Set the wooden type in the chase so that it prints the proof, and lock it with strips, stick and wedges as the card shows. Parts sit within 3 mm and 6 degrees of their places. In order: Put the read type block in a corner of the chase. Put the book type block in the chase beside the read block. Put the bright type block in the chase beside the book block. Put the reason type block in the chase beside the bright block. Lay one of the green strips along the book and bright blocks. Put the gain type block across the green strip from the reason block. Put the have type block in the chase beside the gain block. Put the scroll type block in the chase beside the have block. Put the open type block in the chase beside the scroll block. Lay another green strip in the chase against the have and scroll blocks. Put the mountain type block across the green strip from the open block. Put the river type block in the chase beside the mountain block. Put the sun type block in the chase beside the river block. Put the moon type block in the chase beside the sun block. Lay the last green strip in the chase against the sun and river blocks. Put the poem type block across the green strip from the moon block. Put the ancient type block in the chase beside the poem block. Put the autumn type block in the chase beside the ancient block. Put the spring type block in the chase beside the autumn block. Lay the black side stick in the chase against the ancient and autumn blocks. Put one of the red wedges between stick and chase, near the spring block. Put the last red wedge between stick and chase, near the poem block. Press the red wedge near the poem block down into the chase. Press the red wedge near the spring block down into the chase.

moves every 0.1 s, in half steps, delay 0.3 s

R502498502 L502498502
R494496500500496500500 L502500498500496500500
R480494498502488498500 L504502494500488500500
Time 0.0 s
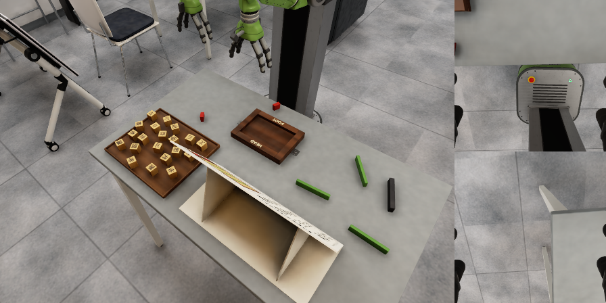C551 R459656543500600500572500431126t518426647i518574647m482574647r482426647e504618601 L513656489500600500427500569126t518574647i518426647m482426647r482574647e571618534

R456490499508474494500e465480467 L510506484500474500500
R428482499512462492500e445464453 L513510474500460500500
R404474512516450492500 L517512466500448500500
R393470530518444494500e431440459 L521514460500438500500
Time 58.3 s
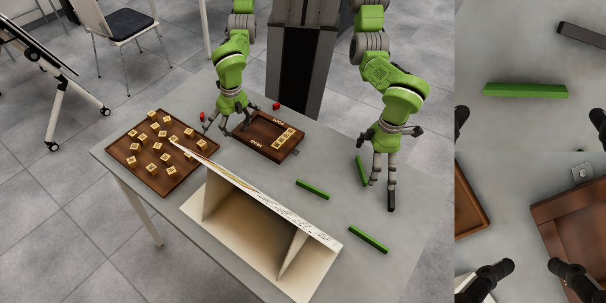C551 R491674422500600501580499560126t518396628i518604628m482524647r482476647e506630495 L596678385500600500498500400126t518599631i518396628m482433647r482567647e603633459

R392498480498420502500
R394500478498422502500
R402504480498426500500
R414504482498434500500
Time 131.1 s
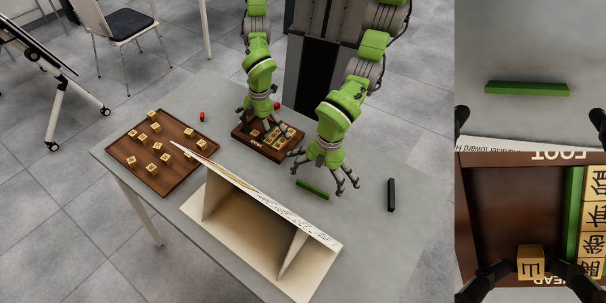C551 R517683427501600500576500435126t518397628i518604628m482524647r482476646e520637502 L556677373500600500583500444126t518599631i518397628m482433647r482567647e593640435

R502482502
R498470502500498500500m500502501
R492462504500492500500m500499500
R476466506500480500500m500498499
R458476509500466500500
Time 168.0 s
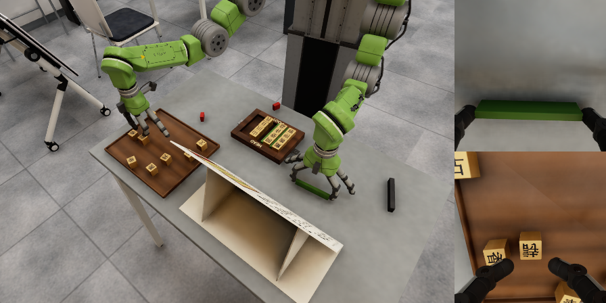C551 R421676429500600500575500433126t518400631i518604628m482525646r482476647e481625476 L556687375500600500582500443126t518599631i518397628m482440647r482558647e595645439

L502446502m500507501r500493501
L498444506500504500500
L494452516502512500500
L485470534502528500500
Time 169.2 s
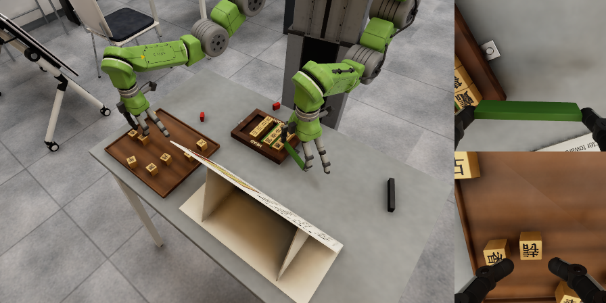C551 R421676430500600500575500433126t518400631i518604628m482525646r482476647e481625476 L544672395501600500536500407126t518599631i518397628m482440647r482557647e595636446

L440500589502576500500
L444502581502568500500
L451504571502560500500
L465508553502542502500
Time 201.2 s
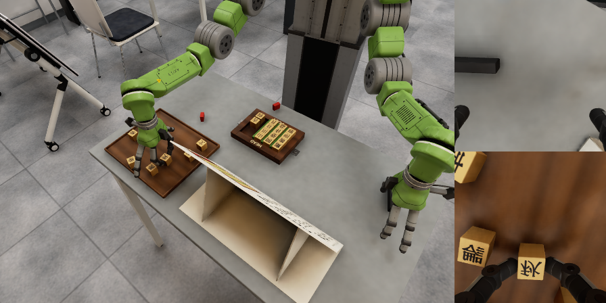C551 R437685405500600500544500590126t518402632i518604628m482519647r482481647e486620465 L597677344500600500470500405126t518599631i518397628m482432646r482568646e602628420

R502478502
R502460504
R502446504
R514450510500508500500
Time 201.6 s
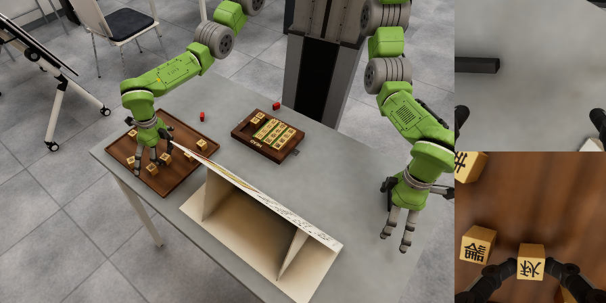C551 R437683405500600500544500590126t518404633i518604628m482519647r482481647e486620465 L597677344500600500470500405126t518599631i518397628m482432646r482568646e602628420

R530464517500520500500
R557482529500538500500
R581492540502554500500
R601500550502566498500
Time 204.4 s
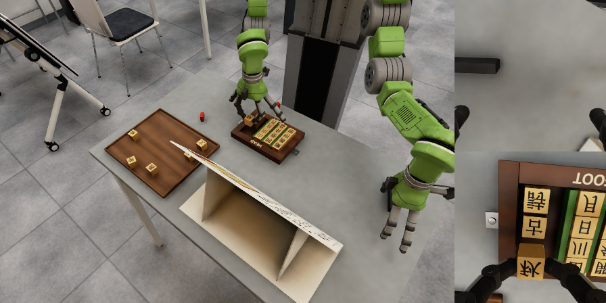C551 R513674437500600500582500443126t518404633i518604628m482519647r482481647e521640508 L597677344500600500470500405126t518599631i518397628m482432646r482568646e602628419

R500518502
R500526500e500508502
R500528500500502500500e500502504
R500528502e500500506
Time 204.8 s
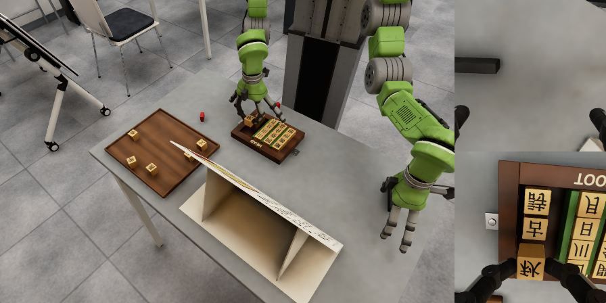C551 R512676437500600500582500443126t518404633i518604628m482519647r482481647e521640508 L597677344500600500470500405126t518599631i518397628m482432646r482568646e602628419

R502524504500500500500
R502514502
R500506502
R498502502
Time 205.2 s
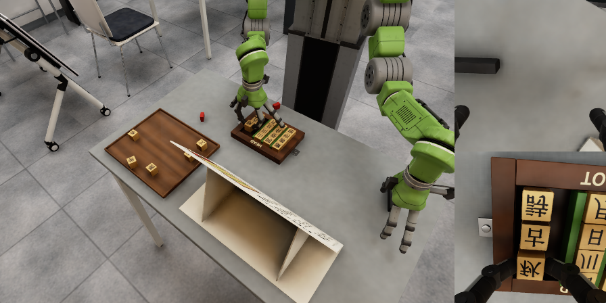C551 R513682437500600501582501443126t518404633i518604628m482519647r482481647e521641510 L597677344500600500470500405126t518599631i518397628m482432646r482568646e602628420

hold
hold
Rt500505505m500504500r500496500
Rt500505504m500504499r500496499
Rt500501501
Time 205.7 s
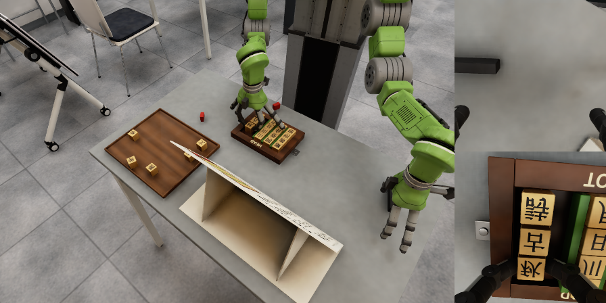C551 R513683437500600501582500443126t518404633i518604628m482519647r482481647e521642510 L597677344500600500470500405126t518599631i518397628m482432646r482568646e602628420

Rt500496498m500504500r500495500
Rt500497498r500493501
Rt500498498m500503501r500492501
Rt500496497r500493502
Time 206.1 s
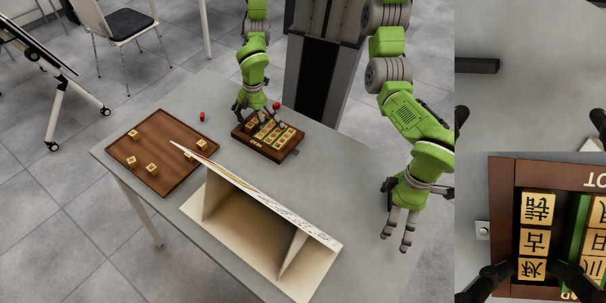C551 R513683437500600501582500443126t518406635i518604628m482522646r482479646e521642510 L597677344500600500470500405126t518599631i518397628m482432646r482568646e602628419

Rt500498498m500503501
Rt500499500r500497501
Rt500499499m500502501r500499501
Rt500499500r500501501
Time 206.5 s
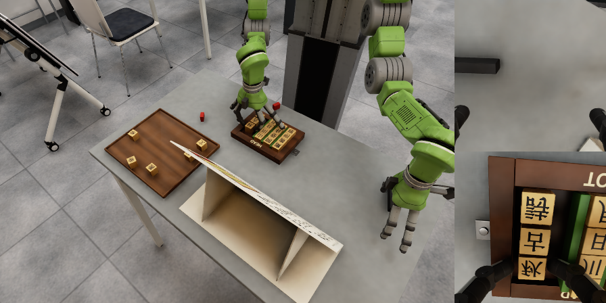C551 R513683437500600501582500443126t518402632i518604628m482524647r482476646e521642510 L597677344500600500470500405126t518599631i518397628m482432646r482568646e602628420

Rt500498498r500503501
Rm500502501r500503501
R502494502t500497498r500503501
R500486502t500499500
R496470500m500500499r500499500
R490460498500502500500t500497497
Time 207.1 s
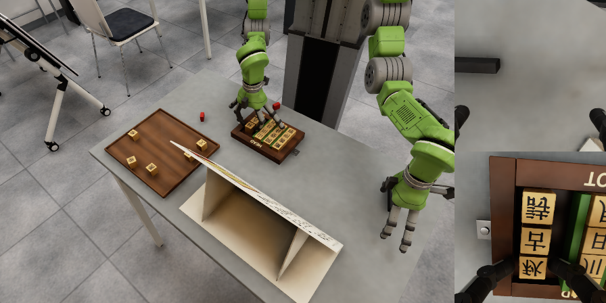C551 R513683437500600501582501443126t518401631i518604628m482525647r482477647e521642510 L597677344500600500470500405126t518599631i518397628m482432646r482568646e602628419

R470464493500504500500m500499499r500497499
R446476485500508500500t500497497
R417488474500512500500t500500499
R397496466500514500500t500501501
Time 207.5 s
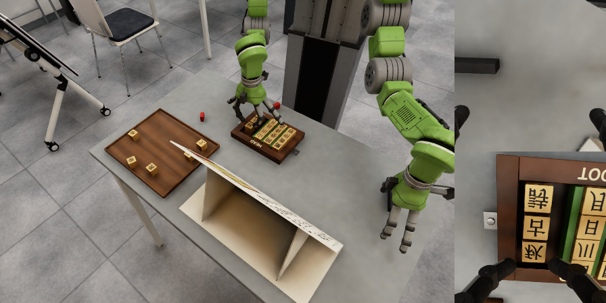C551 R510676436500600501581500442126t518397629i518604628m482525647r482477647e521639507 L597677344500600500470500405126t518599631i518397628m482432646r482568646e602628420

R387498462500516500500
R383498462500516502500t500502501
R381498462498516502500t500501500
R381498462498518502500
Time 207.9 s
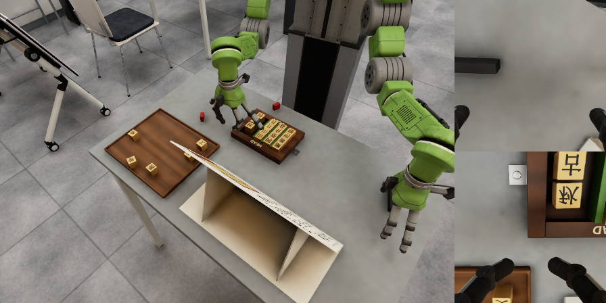C551 R489674428501600501575500434126t518397628i518604628m482525647r482476647e516637496 L597677344500600500470500405126t518599631i518397628m482432646r482568646e602628420

R383498460498518504500t500501501
R383496460498516504500t500502502
R381496460498516502500
R381498460498518502500
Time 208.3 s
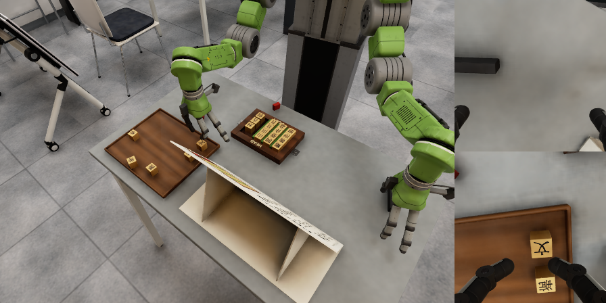C551 R467674421501600501567500426126t518398629i518604628m482525647r482476647e507635485 L597677344500600500470500405126t518599631i518397628m482432646r482568646e602628420

R383500460498518504500t500501501
R385502462498516504500t500501501
R395504466498514504500
R411506470496512504500
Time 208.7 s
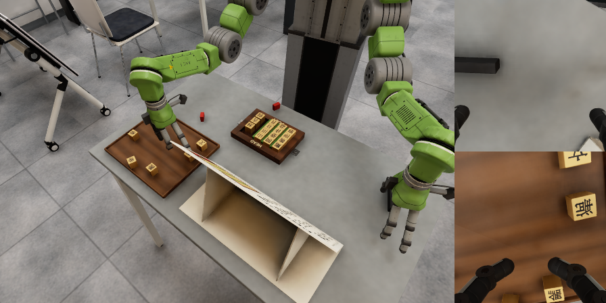C551 R439675411501600501556500417126t518400631i518604628m482525647r482476647e487626468 L597677344500600500470500405126t518599631i518397628m482432646r482568646e602628420

R438504477496510502500
R462502487
R484500494498502504500
hold
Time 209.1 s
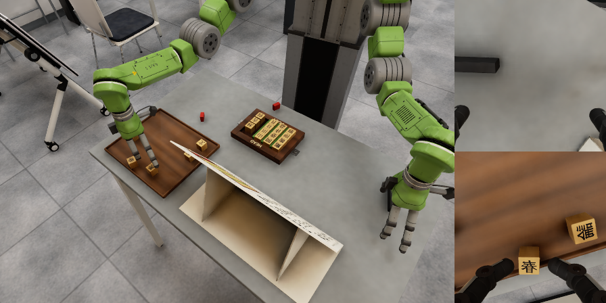C551 R419676405501600501548500413126t518401631i518604628m482525647r482476647e473613459 L596677344500600500470500405126t518599631i518397628m482432646r482568646e602628420

hold
R504498500498500500500
hold
hold
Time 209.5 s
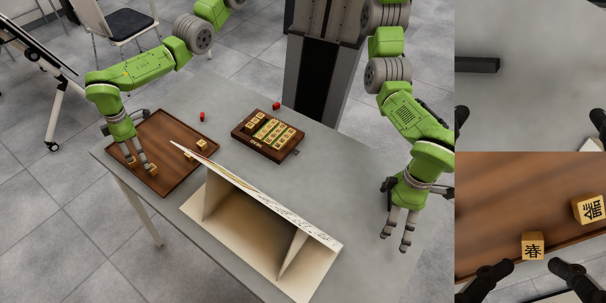C551 R417676404500600500548501412126t518401631i518604628m482525647r482476647e472611458 L597677344500600500470500405126t518599631i518397628m482432646r482568646e602628420

R502510502
R502520502
R502528502
R502528502
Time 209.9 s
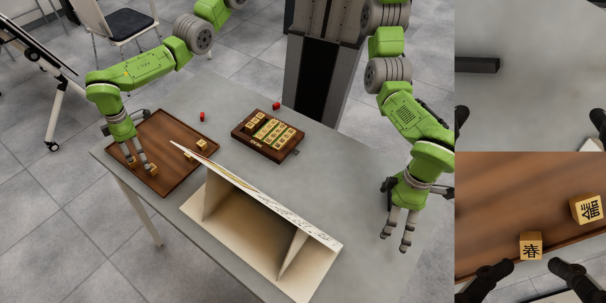C551 R417676403500600500548500412126t518401631i518604628m482525647r482476647e472611458 L597677344500600500470500405126t518599631i518397628m482432646r482568646e602628420

R502524504
R504516504
hold
hold
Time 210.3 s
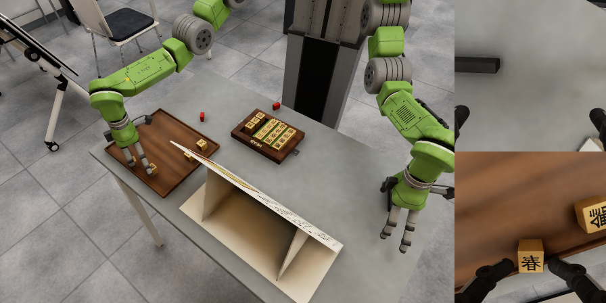C551 R417683403500600500548500412126t518401631i518604628m482525647r482476647e471611458 L597677344500600500470500405126t518599631i518397628m482432646r482568646e602628420

hold
hold
hold
hold
R502496502
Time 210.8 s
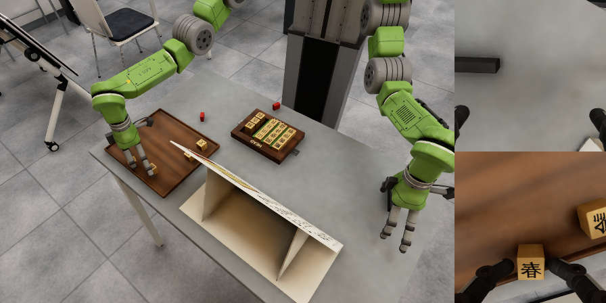C551 R417684404500600500548500412126t518401631i518604628m482525647r482476647e472611458 L597677344500600500470500405126t518599631i518397628m482432646r482568646e602628420

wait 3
Rt500505504m500496500r500504500
Rt500500501
Rt500499499m500496500r500504500
Rt500496496m500495500r500505500
Rt500495495m500495500
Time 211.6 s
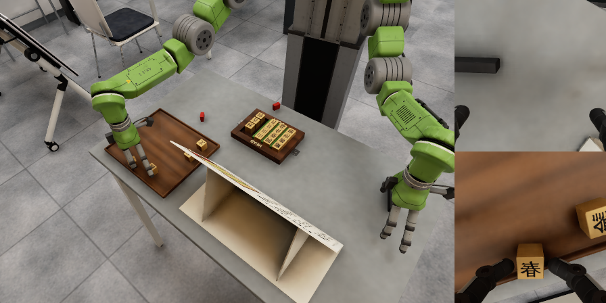C551 R417684403500600500548500412126t518402632i518604628m482524647r482476647e472611458 L597677344500600500470500405126t518599631i518397628m482432646r482568646e602628420

Rt500498498m500495500r500505500
Rt500501501m500494499r500505499
Rm500494499r500506499
Rm500493498r500507498
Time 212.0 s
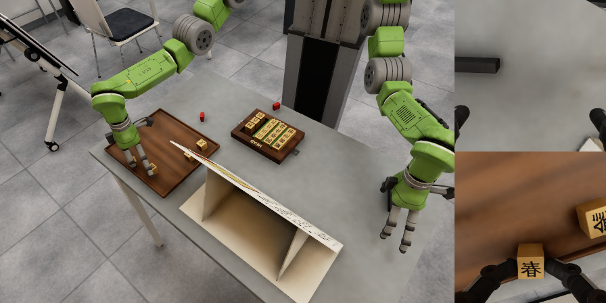C551 R417684403500600500548500412126t518398629i518604628m482520647r482480647e472611458 L597677344500600500470500405126t518599631i518397628m482432646r482568646e602628420

Rm500492498r500508498
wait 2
R502490504
R502478504
R502458502
R504446502500498500500
R512452506500490500500
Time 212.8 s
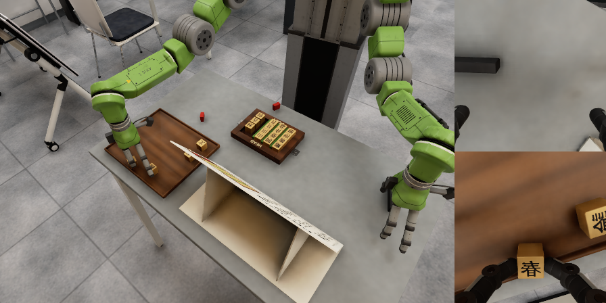C551 R417683403500600500548500412126t518400631i518604628m482519648r482481647e472612458 L597677344500600500470500405126t518599631i518397628m482432646r482568646e602628420

R520466512502478500500
R534482519502460500500
R546492523500444500500
R557500527500432498500
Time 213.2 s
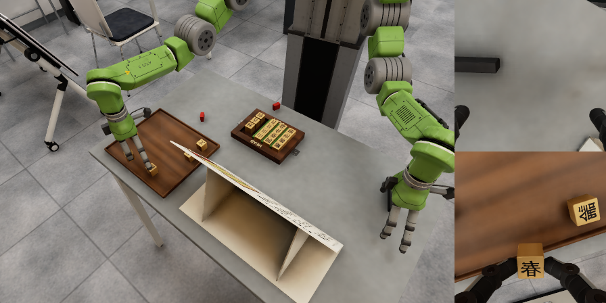C551 R419674404500600500552500415126t518400631i518604628m482519648r482481648e474614460 L597677344500600500470500405126t518599631i518397628m482432646r482568646e602628420

R559500529502426498500
R561500529502422500500
R561500527502422500500
R561500525502422498500
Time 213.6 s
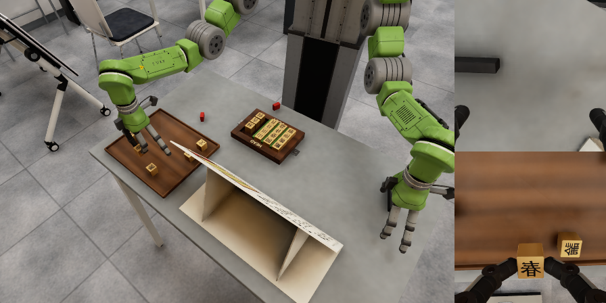C551 R429672409500600499583500444126t518400631i518604628m482519648r482481648e482622466 L597677344500600500470500405126t518599631i518397628m482432646r482568646e602628420

R560500523502422498500
R560500521502422498500
R560500519502422500500
R560500517502422500500
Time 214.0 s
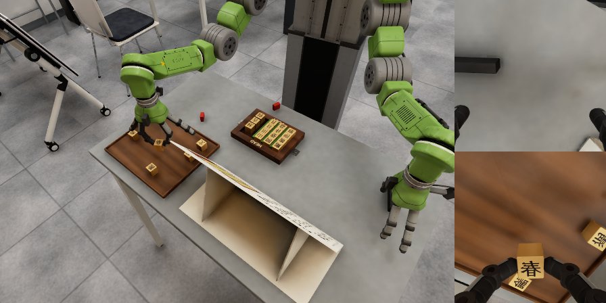C551 R440672413499600500600501491126t518400631i518604628m482519648r482481648e489626471 L597677344500600500470500405126t518599631i518397628m482432646r482568646e602628420

R560500515502422498500
R560500515502422498500
R562500513500424500500
R564500513500424500500
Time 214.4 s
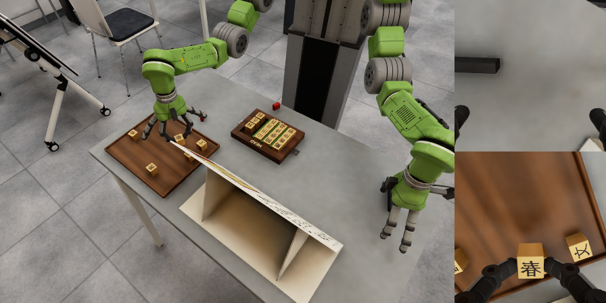C551 R455672417499600500584501554126t518400631i518604628m482519648r482481648e500628478 L597677344500600501470500405126t518599631i518397628m482432646r482568646e602628420

R564500513500424498500
R566500511502424498500
R568500511502422500500
R570500511500424500500
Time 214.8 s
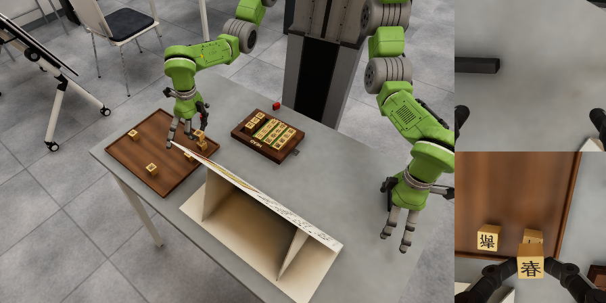C551 R468672420499600500541500591126t518400631i518604628m482519648r482481648e508629485 L597677344500600501470500405126t518599631i518397628m482432646r482568646e602628420

R570500511500424498500
R572502511500424498500
R572504511500424498500
R568506511500432498500
